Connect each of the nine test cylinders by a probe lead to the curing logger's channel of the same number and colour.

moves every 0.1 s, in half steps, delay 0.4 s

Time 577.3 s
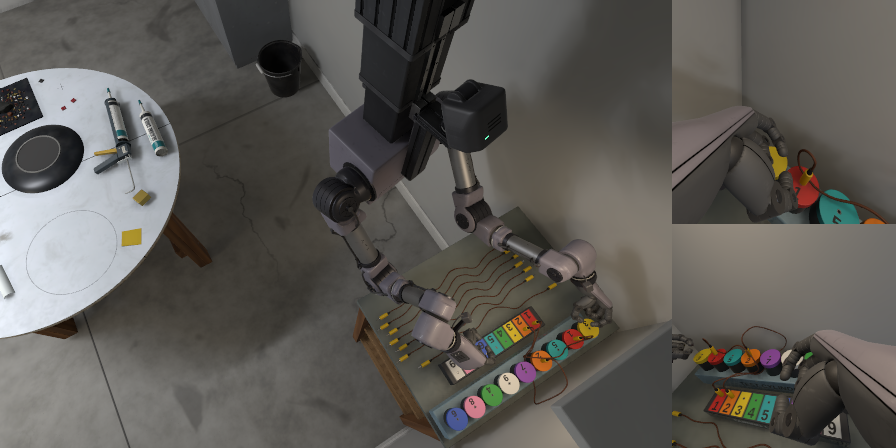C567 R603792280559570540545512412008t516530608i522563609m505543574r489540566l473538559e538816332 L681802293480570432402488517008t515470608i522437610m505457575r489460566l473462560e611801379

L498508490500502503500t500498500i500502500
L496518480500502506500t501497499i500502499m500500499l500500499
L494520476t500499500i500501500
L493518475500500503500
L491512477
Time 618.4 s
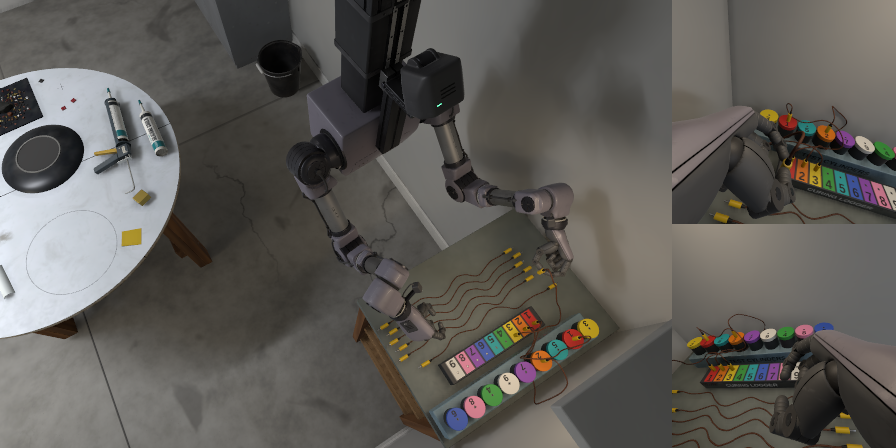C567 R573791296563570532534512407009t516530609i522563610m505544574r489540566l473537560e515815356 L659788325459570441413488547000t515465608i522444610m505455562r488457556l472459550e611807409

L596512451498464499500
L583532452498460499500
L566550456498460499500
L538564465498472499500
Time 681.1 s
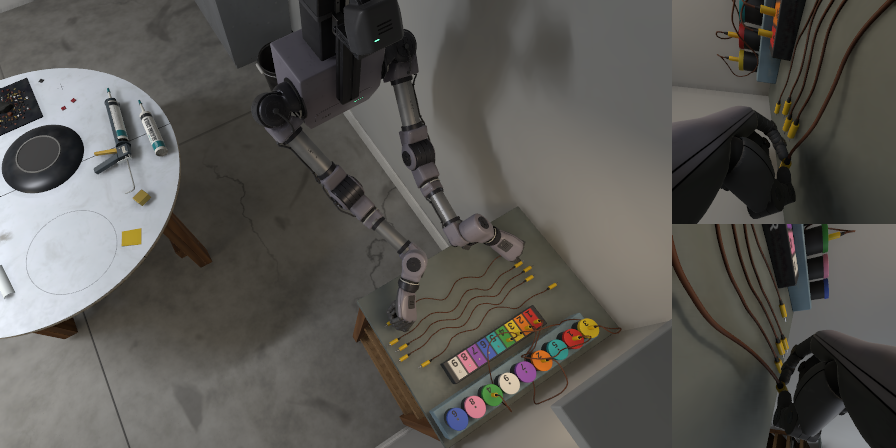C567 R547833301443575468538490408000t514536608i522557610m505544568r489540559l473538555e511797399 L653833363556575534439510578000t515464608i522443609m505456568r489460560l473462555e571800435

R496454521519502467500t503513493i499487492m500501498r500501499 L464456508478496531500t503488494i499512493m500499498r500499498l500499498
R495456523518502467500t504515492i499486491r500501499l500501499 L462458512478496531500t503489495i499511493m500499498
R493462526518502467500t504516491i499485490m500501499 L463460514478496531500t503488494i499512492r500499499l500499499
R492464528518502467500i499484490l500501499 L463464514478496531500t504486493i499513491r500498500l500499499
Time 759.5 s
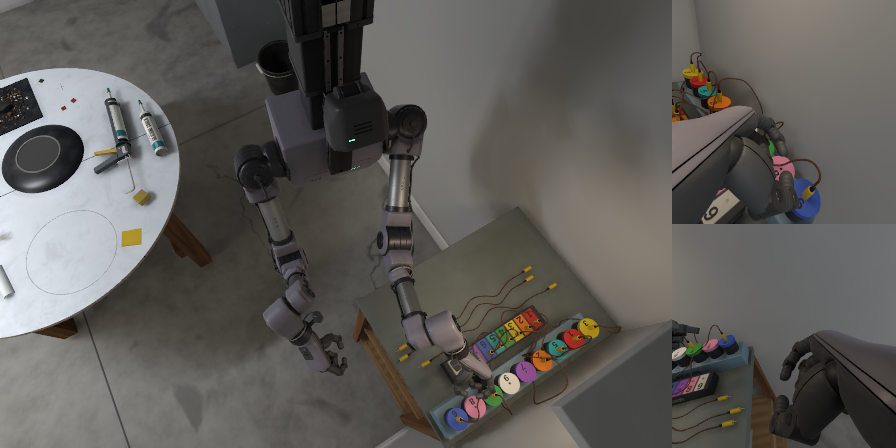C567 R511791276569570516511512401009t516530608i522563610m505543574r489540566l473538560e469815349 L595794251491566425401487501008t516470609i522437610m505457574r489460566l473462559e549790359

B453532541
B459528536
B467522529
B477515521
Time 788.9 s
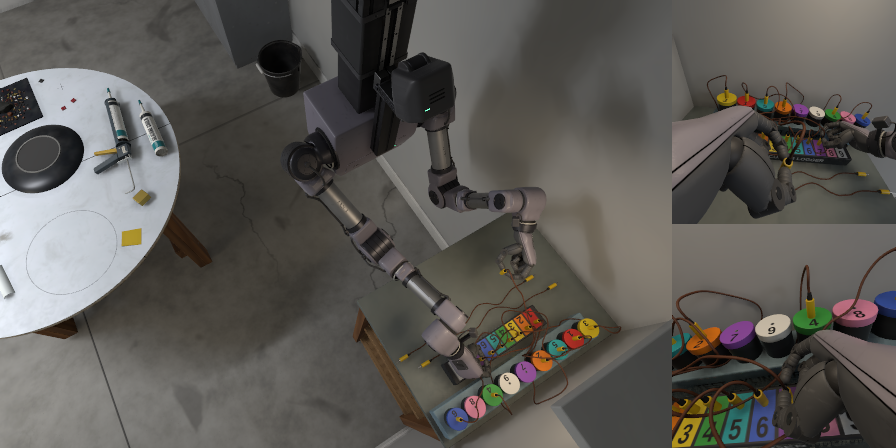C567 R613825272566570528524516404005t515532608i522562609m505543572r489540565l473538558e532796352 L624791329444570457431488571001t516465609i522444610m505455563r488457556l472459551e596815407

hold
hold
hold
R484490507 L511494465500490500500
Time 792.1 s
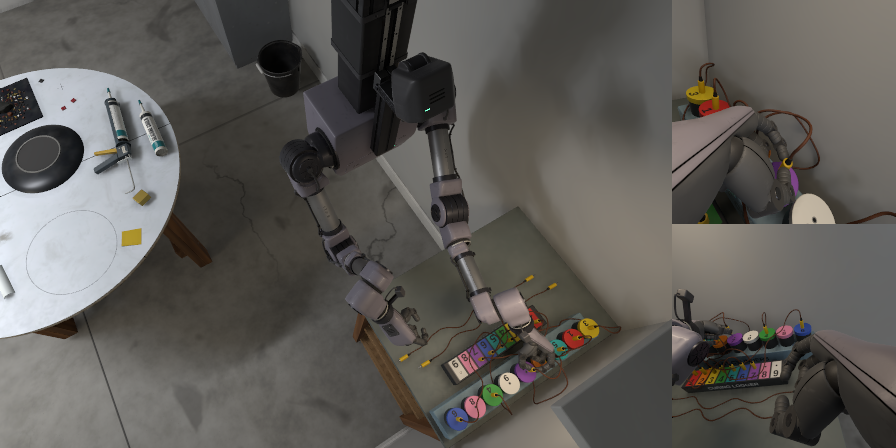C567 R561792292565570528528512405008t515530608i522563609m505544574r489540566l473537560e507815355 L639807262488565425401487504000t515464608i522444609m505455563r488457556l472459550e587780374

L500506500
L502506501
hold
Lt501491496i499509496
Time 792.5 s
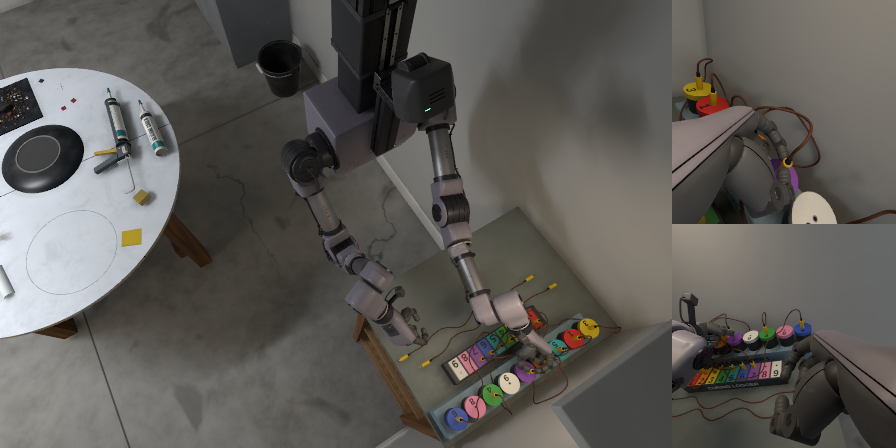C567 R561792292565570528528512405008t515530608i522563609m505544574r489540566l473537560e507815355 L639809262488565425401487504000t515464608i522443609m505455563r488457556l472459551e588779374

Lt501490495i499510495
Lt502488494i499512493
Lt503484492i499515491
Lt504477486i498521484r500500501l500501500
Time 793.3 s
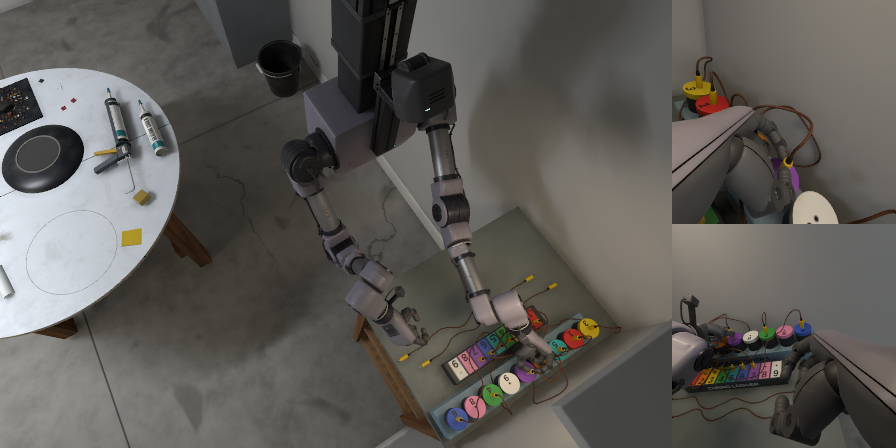C567 R561792292565570528528512405008t515530608i522563609m505544574r489540566l473537560e507815355 L639809262488564424401487504000t515464608i522444610m505455563r488457556l472459551e588779374

L500516504500500500500
L500518504
L500518504
L498514503
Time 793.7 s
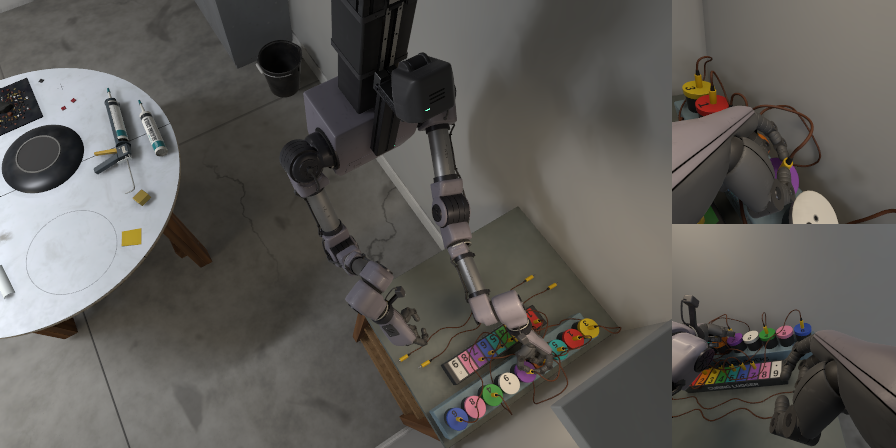C567 R561791292565570528528512405008t515530608i522563609m505544574r489540566l473537560e507815355 L639809261488564424401487504000t515464608i522444610m505455563r488457556l472460551e588780374

L498516503
L500520504
L499522506
L497524505
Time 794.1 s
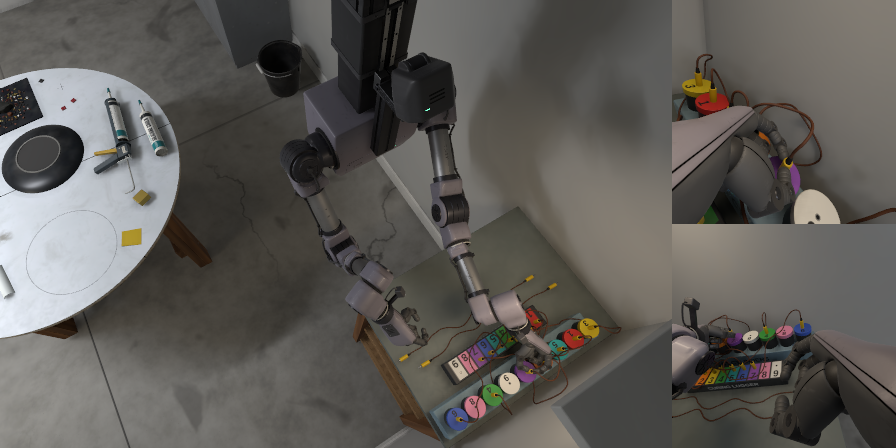C567 R561791292565570528528512405008t515530608i522563609m505544574r489540566l473537560e507815355 L639810262489564424401487504000t515464608i522444610m505455563r488457555l472460551e588781374

L497520505
L498518503
L498516503
L498516503t507472481i498524481
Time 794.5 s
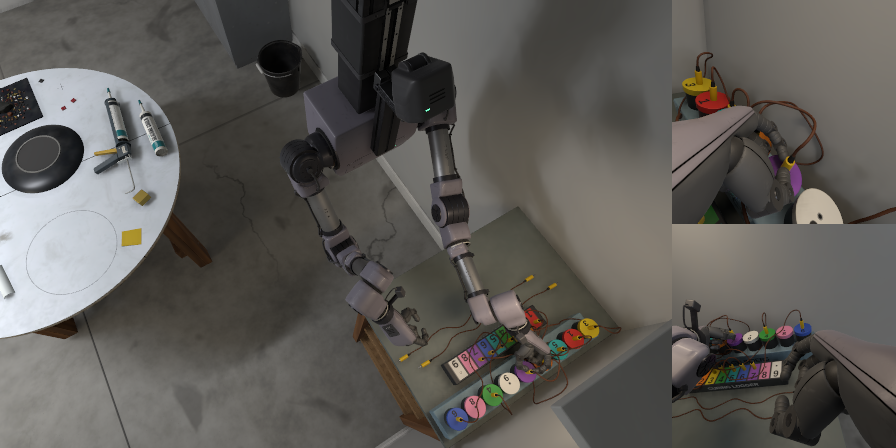C567 R561792292565570528528512405008t515530608i522563609m505544574r489540566l473537560e507815356 L639812262489564424401487504000t513464609i522444610m505455563r488457555l472460551e588781374

hold
hold
hold
L496512502
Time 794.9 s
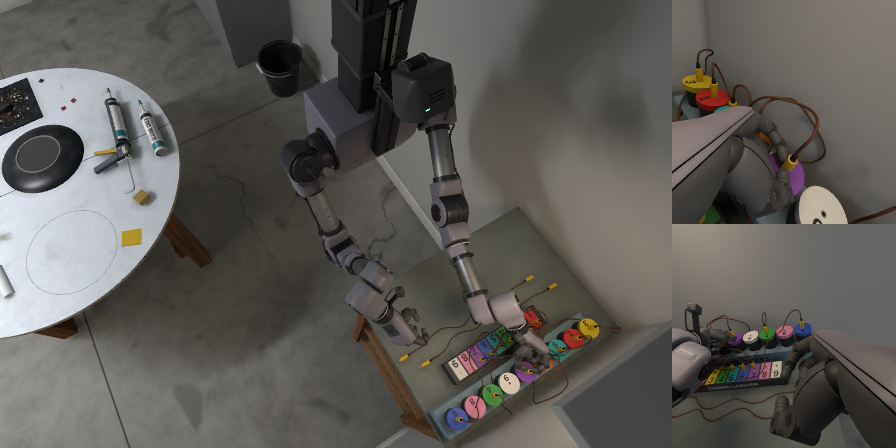C567 R562791292565570528528512405008t515530608i522563609m505544574r489540566l473537560e507815355 L639813262489564424401487504000t513465610i522445608m505455563r488457555l472460551e588782375

L497510501
hold
Lt508471479
hold
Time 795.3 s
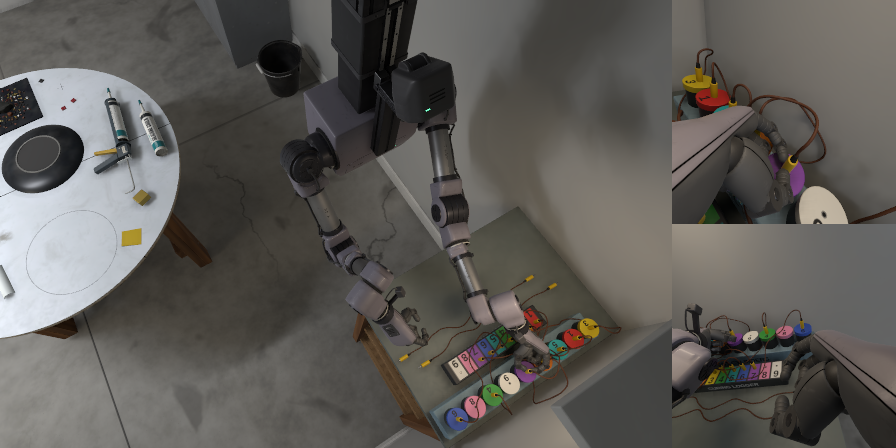C567 R562791292565570528528512405008t515530608i522563609m505544574r489540566l473537560e507815356 L639813262489564424401487504000t513465610i522445608m505455563r488457555l472460551e588782375

hold
L499508502t507473482i498521485m500501501r500500501
L499504502t505484490i499511493m500501505r500502505l500501503
Lt503498497i500498500m500503508r500501505l500501506
L500500500502500501500t503503498i501493501m500501507r500503507l501502508
L499490497506500501500t503504499i501492502m500500506r500501506
L502478497508500502500t502505500i501493502m500499505r500501505
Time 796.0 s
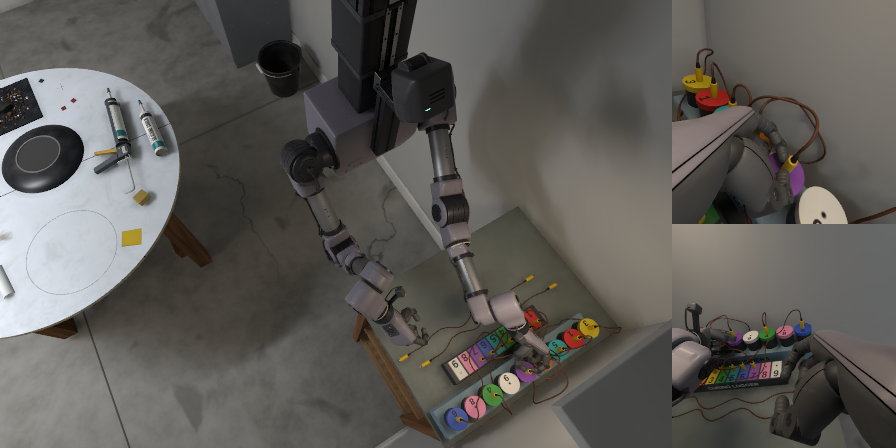C567 R561792292565570528528512405008t515530608i522563609m505544574r489540566l473537560e507815355 L639813262488564424401487504000t513465610i522446608m505456564r488458557l472460552e588781374

L503470495511500502500t500502500i500495501r500500506
L500474496511500502500r500500503
L499482497i500499500r500500501
Li500502499
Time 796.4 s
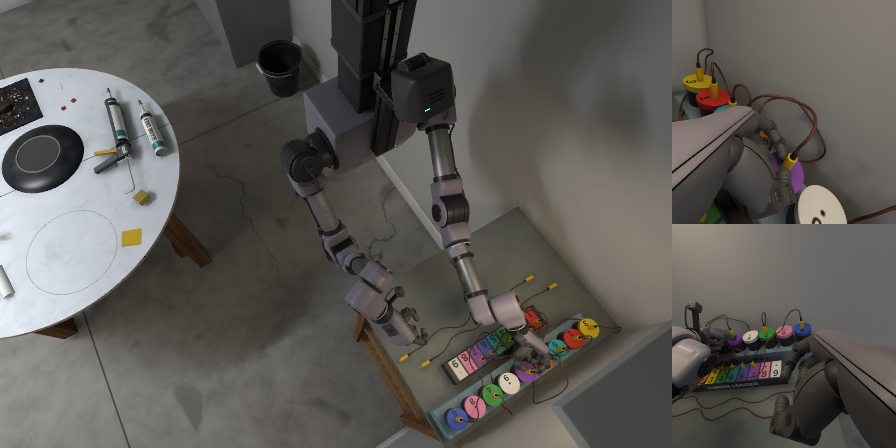C567 R561792292565570528528512405008t515530608i522563609m505544574r489540566l473537560e507815355 L639812262488566426401486503004t516467608i522439609m505457572r489460563l473462559e588778373

hold
hold
Lt500499500i500501500
Lt500496500i500504500
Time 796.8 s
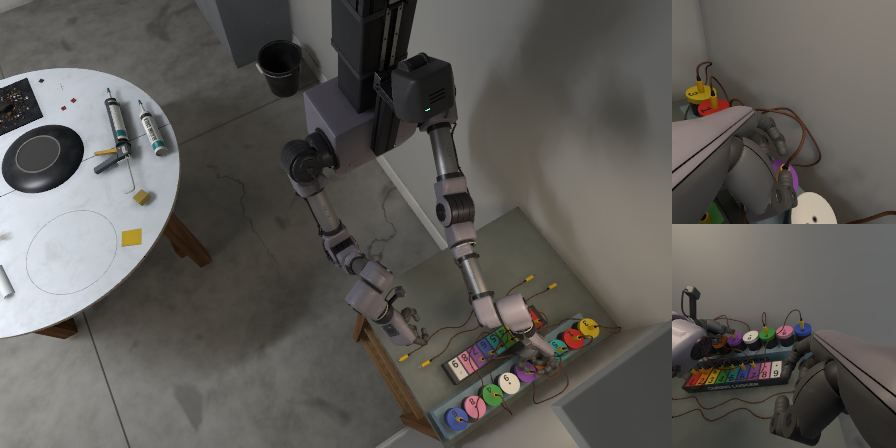C567 R561791292565570528528512405008t515530608i522563609m505544574r489540566l473537560e507815355 L639807261487570429401485503008t515469608i522436610m505456575r489460567l473462559e589773371

Li500504500
Li500505500
Lt500497500i500505500
Li500505500
Lt500501500i500505500
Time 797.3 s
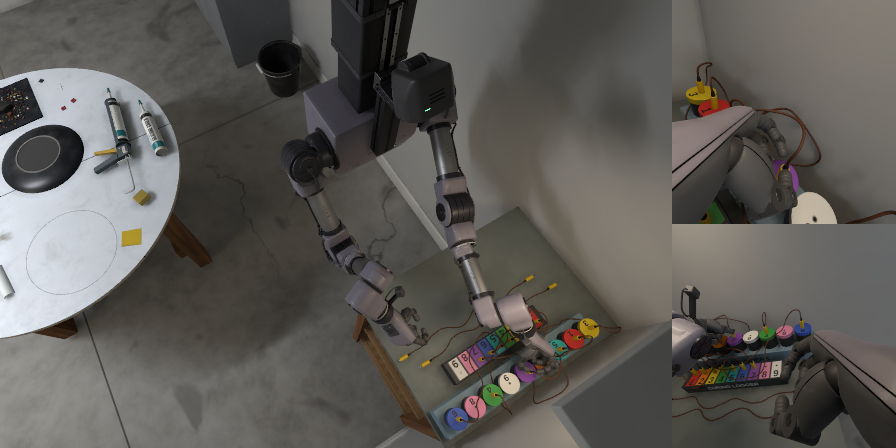C567 R561792292565570528528512405008t515530608i522563609m505544574r489540566l473537560e507815355 L639807261487570429401485503003t515466608i522440609m505456575r489460566l473462559e589773371

Lt500502500i499505500
Lt501497498i500502498m500500499
Lt502489495i500506496m500500497r500500498l500500498
Li500505495r500500497
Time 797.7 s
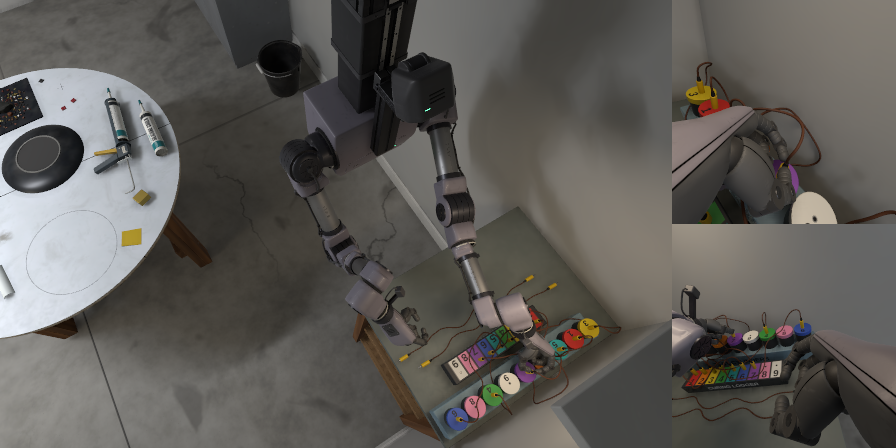C567 R561792292565570528528512405008t515530608i522563609m505544574r489540566l473537560e507815355 L639807261487570429401485503000t515465609i522446610m505456575r489460566l473462559e589773371

Lm500500497r500500497l500500497
L500502500t501489495i499508495m500500497r500500497
L499508502m500500497r500500497l500500498
L498516503i499509495m500500497r500500497l500500498
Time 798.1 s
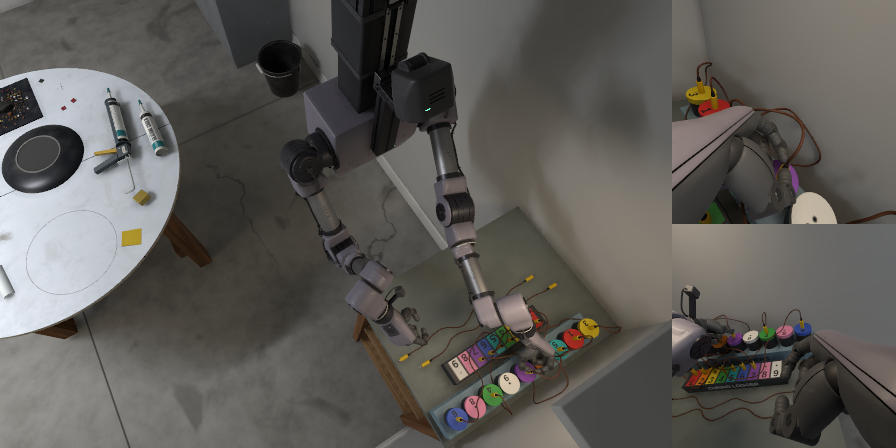C567 R561792292565570528528512405008t515530608i522563609m505544574r489540566l473537560e507815355 L639807261487570429401485503000t515465608i521446609m505456573r489460565l473462559e589773371

L497524505502500501500t502487494i499511494m500500497r500500497l500500498
L496532507t503485493i499512493m500500497r500499497l500500498
L494542510t504484491i499513492m500500497l500499498
L493550512t504482490i499514491m500500497r500499498l500499498
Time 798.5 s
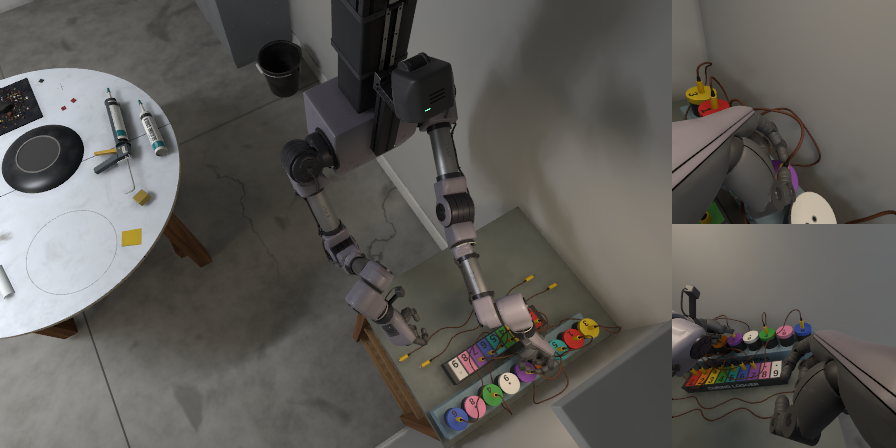C567 R561791292565570528528512405008t515530608i522563609m505544574r489540566l473537560e507815355 L639807261488569429401485503000t515465608i522446609m505456569r489460561l473462556e589774372

L493546512m500500497r500499498l500499498
L493548512m500499498
Lr500499499l500499499
hold
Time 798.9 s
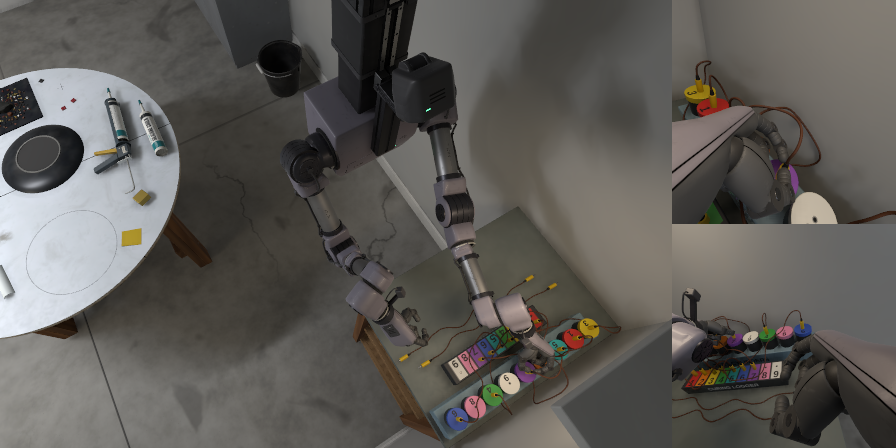C567 R562791292565570528528512405008t515530608i522563609m505544574r489540566l473537560e507815356 L639809261488569429401485503000t515466608i521447608m505456566r488459558l473462553e589775372

L492540509
L493530508r500499499l500499499
L495518504
L497506501
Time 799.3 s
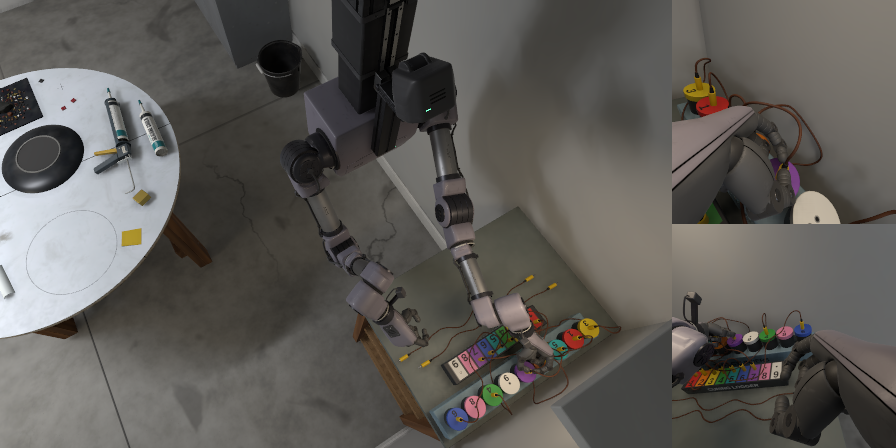C567 R562791292565570528528512405008t515530608i522563609m505544574r489540566l473537560e507815356 L640809261488569428401486503000t514466608i521447607m505455563r488458556l472461552e589776372

L497504501
L498504499
hold
hold
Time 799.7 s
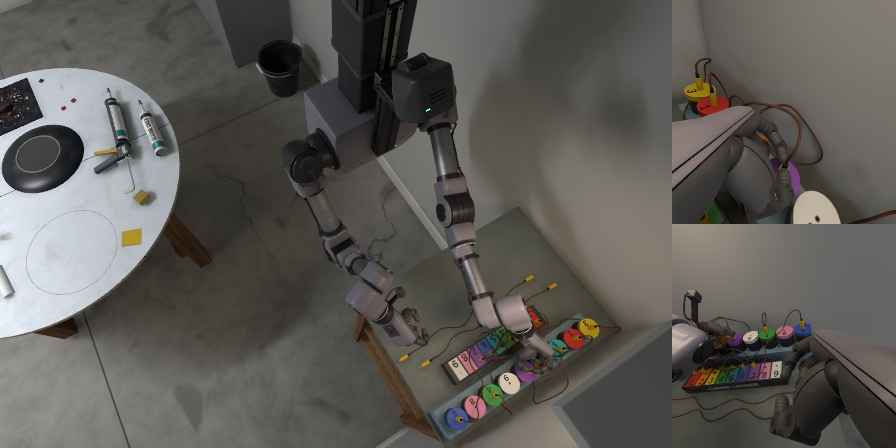C567 R561792292565570528528512405008t515530608i522563609m505544574r489540566l473537560e507815355 L639809261487570430401485503000t514466609i521447607m505455563r488457555l472460551e590773371

L498502499t503486493i499511494
L499502502t501495498i500504498
L499500502t500501500i500499500
L499498502
L501490514t500502500
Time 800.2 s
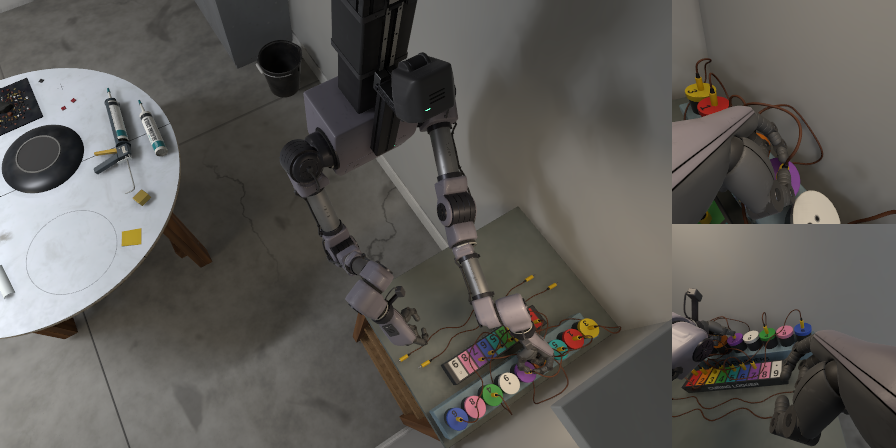C567 R561791292565570528528512405008t515530608i522563609m505544574r489540566l473537560e507815355 L639809261487570430401484502000t514466609i521447608m505455563r488457555l472460551e590772371

L503478530i500498500m500500501r500500501
L504458541t501504500i501493501m500501505r500502505l500501504
L504440544i501492501m500500506r500503506l501503505
L506430538i501493502m500500506r500503507l501502506
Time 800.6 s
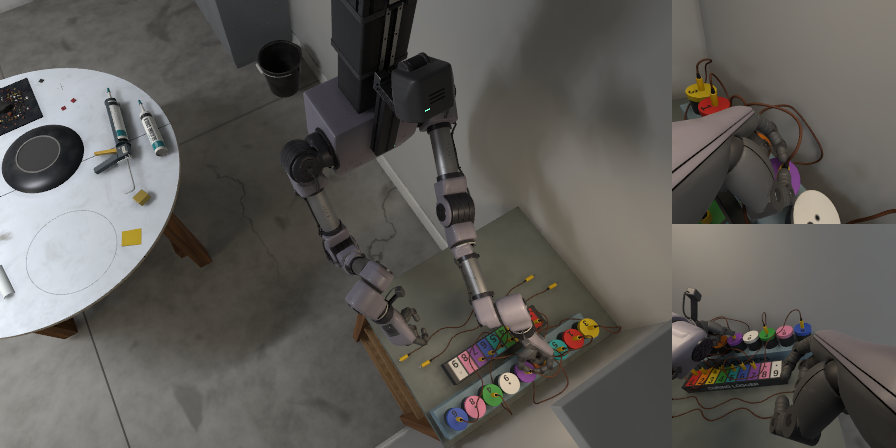C567 R561791292565570528528512405008t515530608i522563609m505544574r489540566l473537560e507815355 L640808263487570430401484503001t514466609i522446608m505455563r488457555l472460551e589775372

L504436528m500500506r500501506l500501505
L503460515m500501505l500500504
L500486504
hold
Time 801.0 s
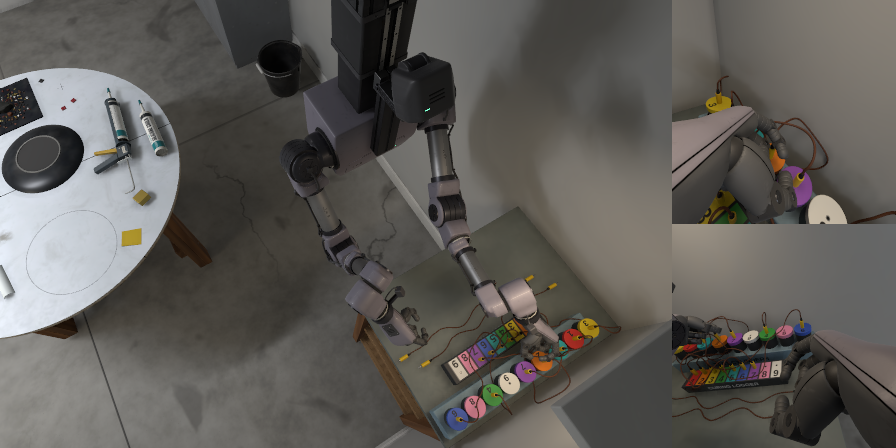C567 R561791292565570528528512405008t515530608i522563609m505544574r489540566l473537560e507815355 L640797271487570430401484503008t515470609i522438609m505456569r489460561l473462555e586784375

L500498500m500500501r500500501
hold
B499500500
B490501502
B475502504
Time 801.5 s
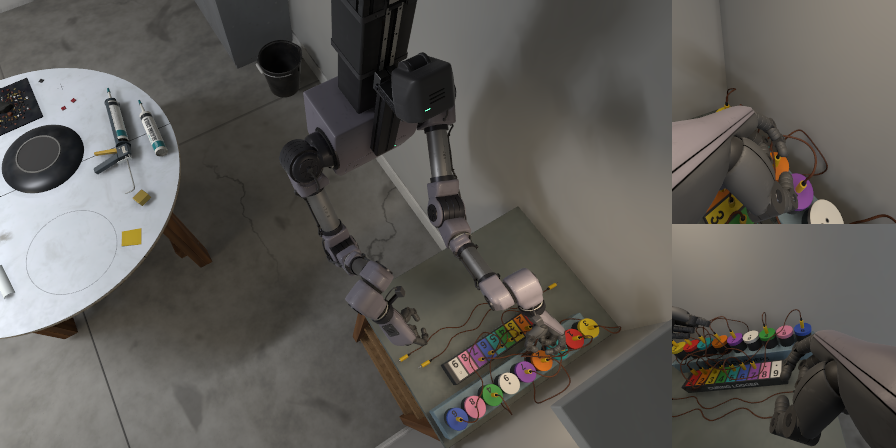C567 R561792292565570528528512405008t515530608i522563609m505544574r489540566l473537560e507815355 L641792273487570430401484503009t515470609i522437610m505457574r489460565l473462559e585783375

B460504507
B451505508
B451504509
B459503507
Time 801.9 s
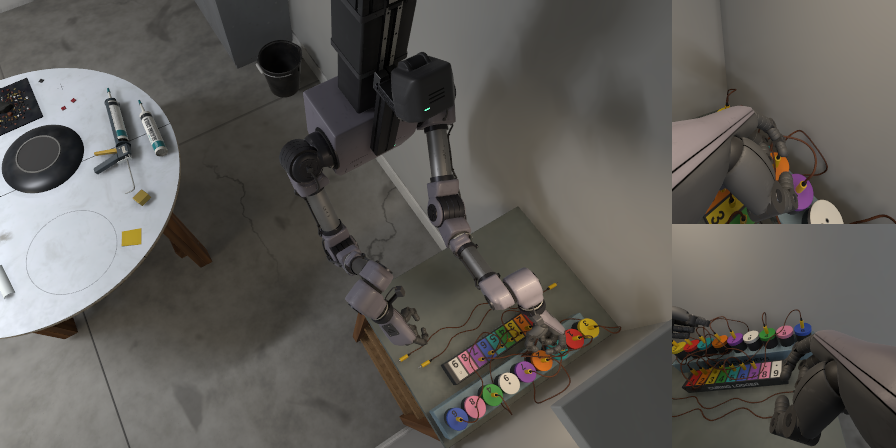C567 R561791295565570528529512405008t515530608i522563609m505544574r489540566l473537560e506815359 L640791277488570429401485502009t515470609i522437610m505457574r489460566l473462559e584783380

B474502505
hold
hold
hold
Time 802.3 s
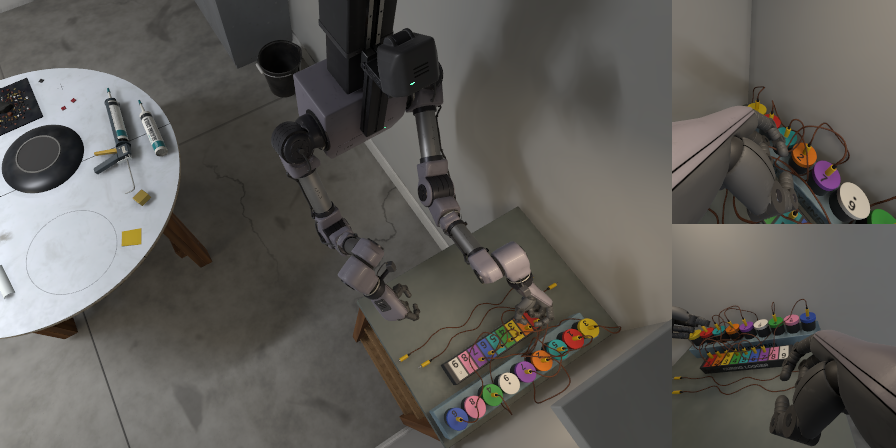C567 R555792314565570530531512406008t515530608i522563609m505544574r489540566l473537560e499815377 L635792297489570429401484500009t515470609i522437610m505457574r489460566l473462559e577783399

hold
hold
hold
hold
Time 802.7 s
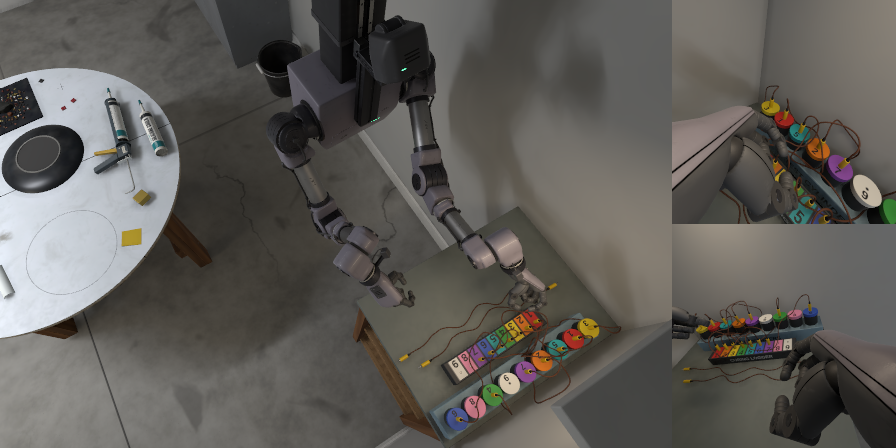C567 R555791317564570530531512406008t515530608i522563609m505544574r489540566l473537560e498815379 L634791301490570429401485499009t515470609i522437610m505457574r489460566l473462559e576783401

R502510489496500510500t500497500i500503500 L508510510509506494500t500502500i500497500
R503520481490498520500t500494500i501507500 L513522520520514487500t500506500i500494500
R505526473487498525500t500490501i501510500 L519528526525518483500t500509500i501491500
R505530470485498528500t500489501i501511500 L520528529529518480500t500511500i501489500
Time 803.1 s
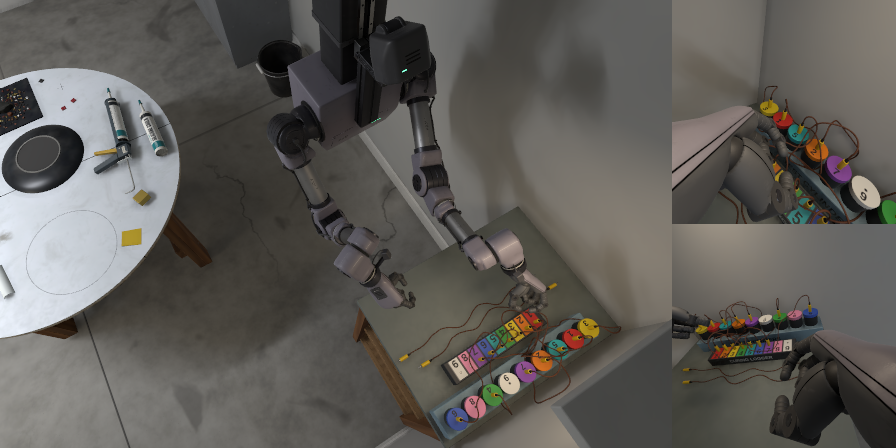C567 R554791317564570530531512406008t515530608i522563609m505544574r489540566l473537560e498815379 L634792301489570429401484499009t515470609i522437610m505457574r489460566l473462559e576783401

R505530470485496531500t500488504i501511504 L521530530529518480500t500511502i501489502
R505528470484496530500t500489507i501510508 L520530529526520481500t500511507i501489507
R505530470484498530500t500488512i501510512 L520532529528520482500t500512511i501489511
R504530472485498528500t500493509i500505508 L520530529528518482500t500508510i500491510
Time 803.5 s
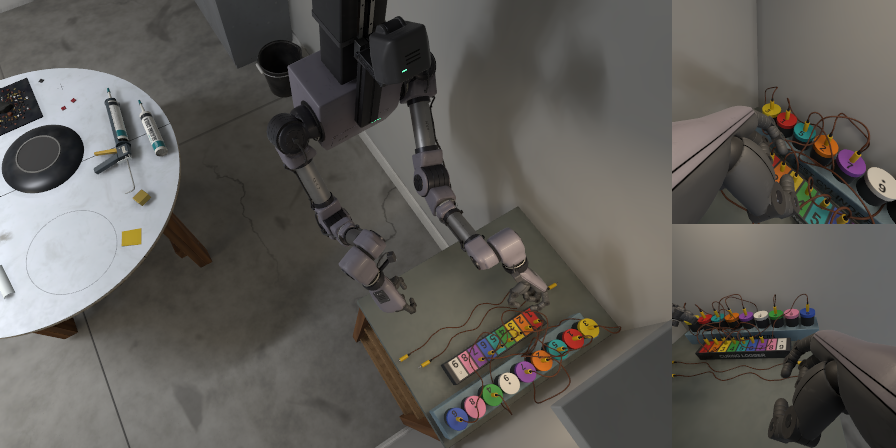C567 R555796312554580526531510405020t515522609i523571609m505544574r489540566l473537560e505812379 L637796306490580441400494508019t515477609i523430610m505457574r489460566l473462559e578785402

R505528473486498529500t500496505i500504505 L520528529529520480500t500505506
R506528471486498529500t500499502i500502502 L520528529529520480500
R506528471484498530500 L520530529528520482500t500501501
R504530472484498530500 L520530529528520482500
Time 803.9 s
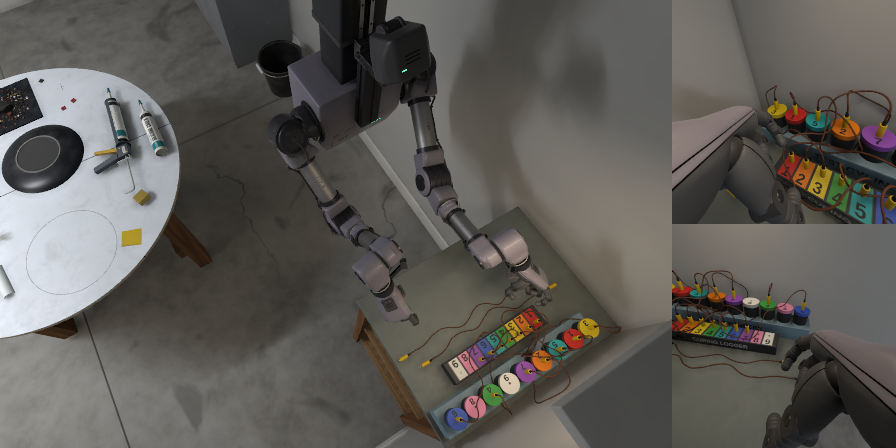C567 R555803306534592517531506405041t515508619i524585620m505544574r489540566l473537560e511809379 L642803313495591460402504522040t515491617i524415619m505457574r489460566l473462559e580787404

R504530472485498528500 L519530531528520482500
R505530470485498528500 L519530531528518482500
R505528473485498528500 L520528529526518481500
R505530473484498530500 L521530530528520482500
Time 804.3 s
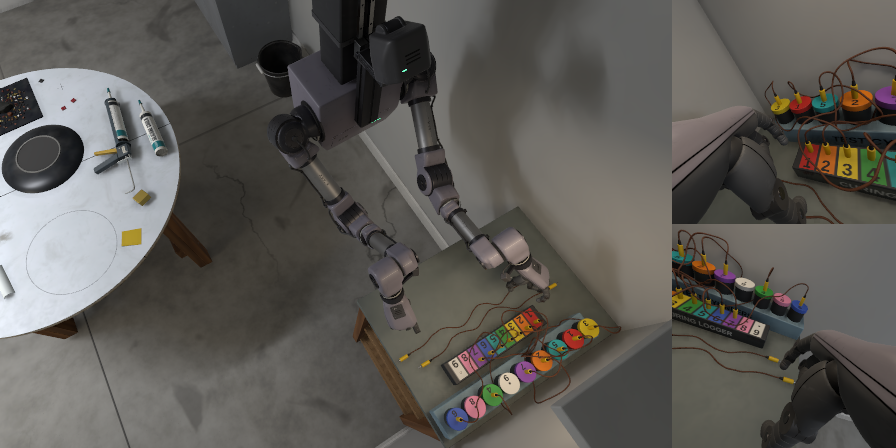C567 R555809299513599508532503405044t515506622i524587623m505544574r489540566l473537560e516806381 L646810320504598479408512537045t515494622i524412623m505457574r489460566l473462559e581789406

R505530473484498530500 L520528532528520482500
R505530473485496528500 L519528531528520482500
R504528474485496528500 L519528531528520482500
R503528473485498528500 L519528531528520482500
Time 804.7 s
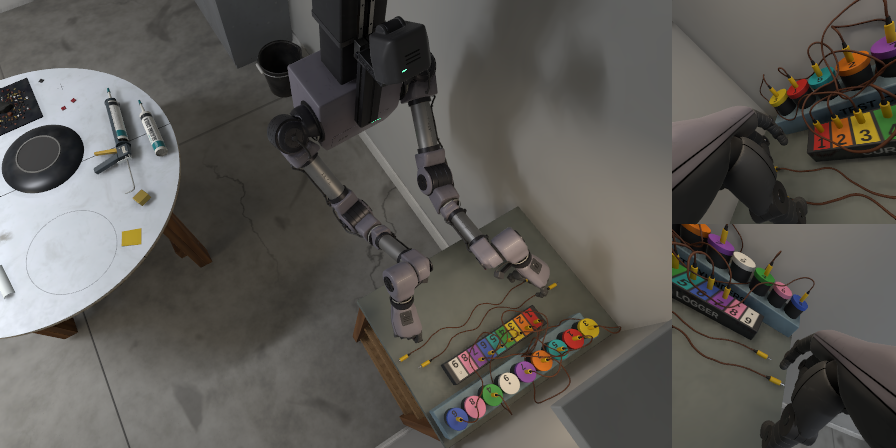C567 R555816293492600497533500406045t515506622i524587623m505544574r489540566l473537560e519804381 L651816327516599498416515553045t515494622i524412623m505457574r489460566l473462559e582792408

R505530473485498528500 L520530532528520482500
R504528474485496528500 L519530531528518482500
R502524478488496523500 L516524524524516484500
R502520482491498518500 L512520522521514489500
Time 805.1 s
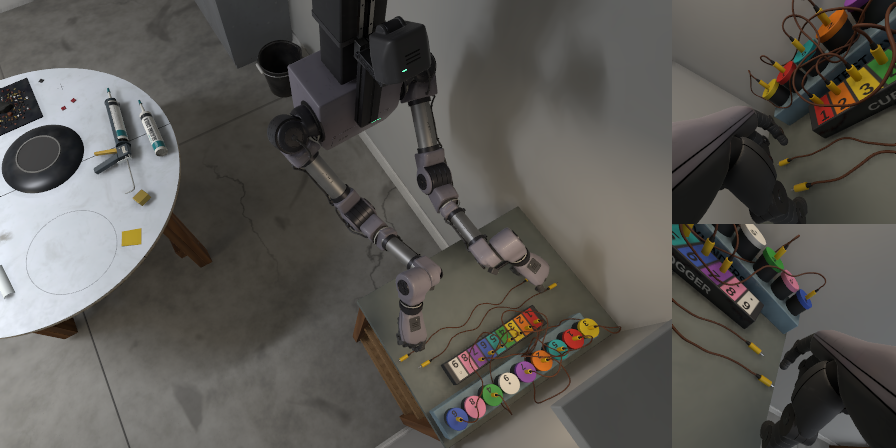C567 R555822287471595486536497407045t515506622i524587623m505544574r489540566l473537560e521802381 L656822334530594515427513567045t515494622i524412623m505457574r489460566l473462559e582796411

R500512488494500510500 L509510513511508493500
hold
hold
hold
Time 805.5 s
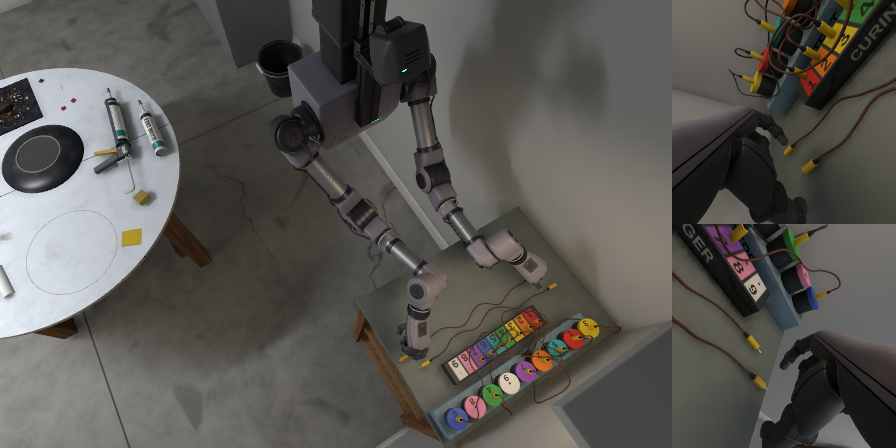C567 R555827281454586477539495408045t515506622i524587623m505544574r489540566l473537560e522800379 L660827340544586527438507578045t515494622i524412623m505457574r489460566l473462559e582800414

R493522503500498500500 L501524506
R491544504 L504544509499502502500
R490550505 L503550511
R496540502 L501538503500500500500
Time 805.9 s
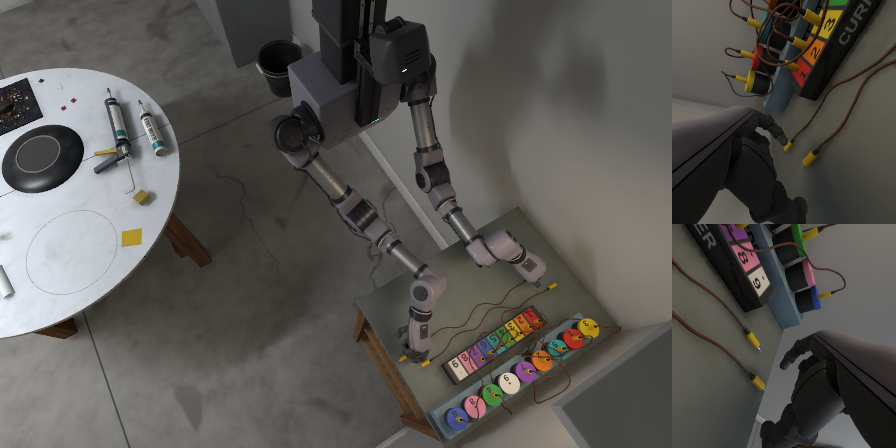C567 R555828280452584475539495408045t515506622i524587623m505544574r489540566l473537560e522799378 L661828342546584529440505580045t515494622i524412623m505457574r489460566l473462559e582800414

R501526498501500498500 L499526497
R501518498 L499518497
R500512500 L500512500
R500508500 L502508501
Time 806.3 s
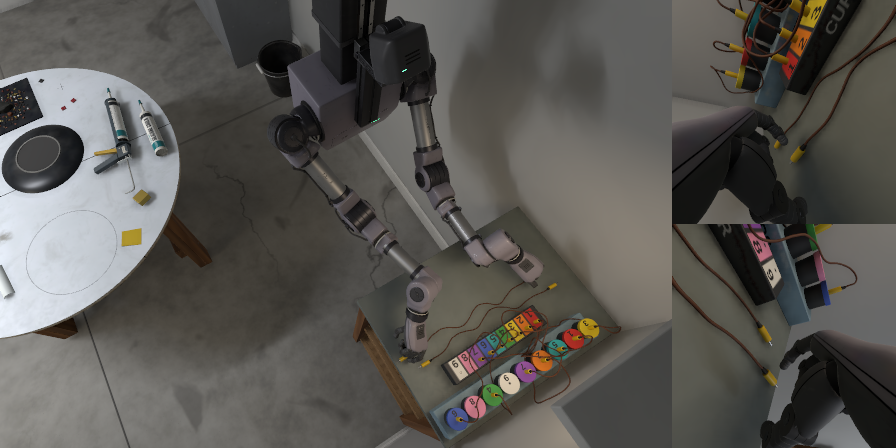C567 R554836281452584475539495408045t515506622i524587623m505544574r489540566l473537560e520802380 L661836343546584529440505580045t515494622i524412623m505457574r489460566l473462559e582802416

L500504500
hold
hold
R496506500497500505500t501504495i500497495 L502506504502500497500t501497495i500504495
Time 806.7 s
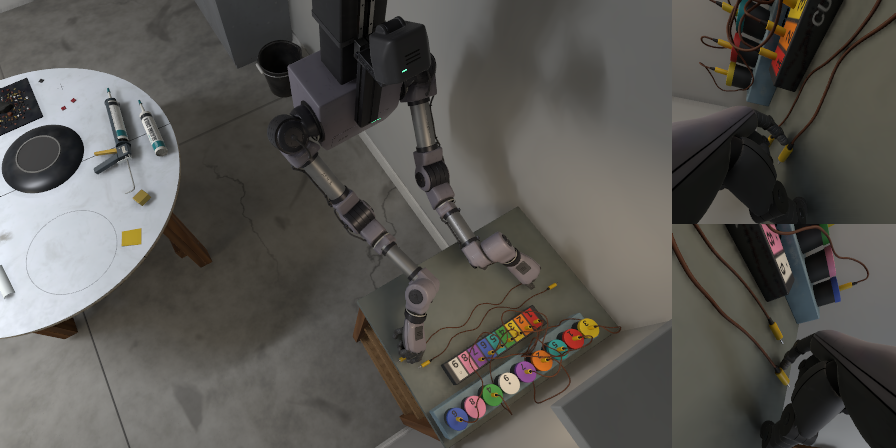C567 R554839280453584475539495408045t515505622i524587623m505544574r489540566l473537560e519802379 L661839343546584529440505580045t515494622i524413623m505457574r489460566l473462559e583802416

R494508498495500508500t501507490i500494490 L505508503504500493500t501493491i500507491
R494510498495500508500t501510487i500491487 L505510503505500492500t501490488i500510488
R495508497496500507500t500510490i499491491 L505508503503500492500t500489491i499510492
R495506497497500505500t500511495i499490496 L503506502502500494500t500489495i499510496
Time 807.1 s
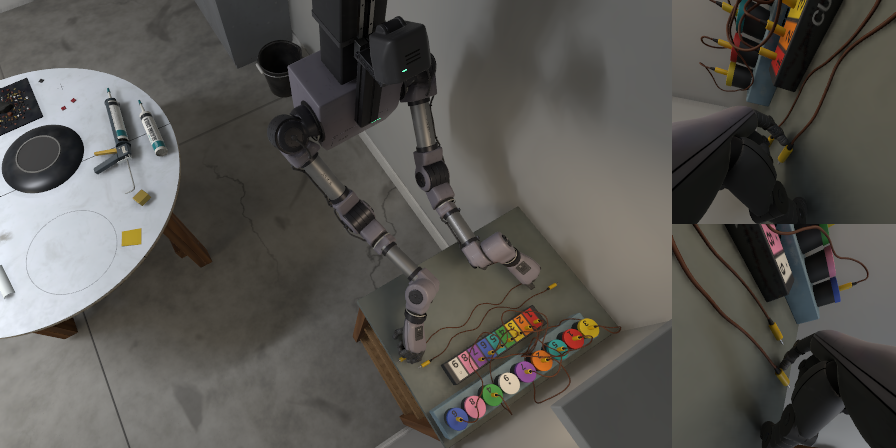C567 R554839280451583474539494408044t515506621i524586622m505544574r489540566l473537560e519803379 L662839343547583529440506580044t515494621i524413622m505457574r489460566l473462559e582803417

R497504498497500505500t500511498i499489499 L503504502503498495500t500490498i499510499
R498504499496500507500t500511500i499489500 L504502500504498493500t500490499i499510499
R499502497496500507500t500505500i500498499 L503502499503500492500t500491500i499506500
R501500498495500504500t501506498i500494497m500500498r500501498l500500498 L501502498502500494500i500505500
